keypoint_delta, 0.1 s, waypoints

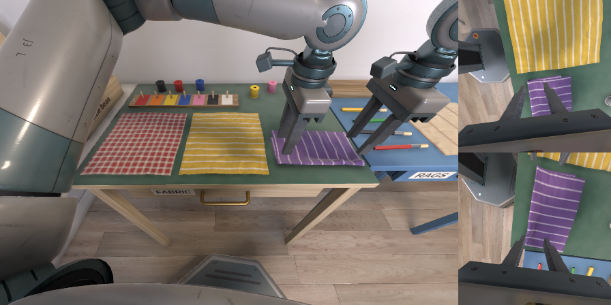R 339 315 306, 0 100 2, -1 -2 100, 48. L 145 314 305, 0 100 2, -1 -2 100, 48. Base. Camera 1193, 0 76 65, 100 0 0

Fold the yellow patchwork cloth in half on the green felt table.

R500499502500499497500501497 L500499502500501497500499497 B500500500
